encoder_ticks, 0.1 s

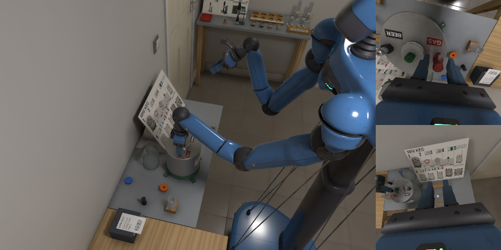R joints 30 16 137 24 -111 165, 508 -364 462, 71 4 -71, 5 -100 -1, 24. L joints -23 34 71 0 -106 23, 585 0 242, 0 0 -100, 0 100 0, 42. Torso joints 831. Base. Camera 376 863 1355, 14 -67 -73, -97 -23 2
2390,2226,3604,2326,789,3925,24,1784,2439,2857,2047,846,2310,42,831,0,0,2048

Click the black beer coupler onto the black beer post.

2390,2226,3606,2326,788,3925,24,1785,2437,2917,2044,809,2277,42,831,0,0,2048
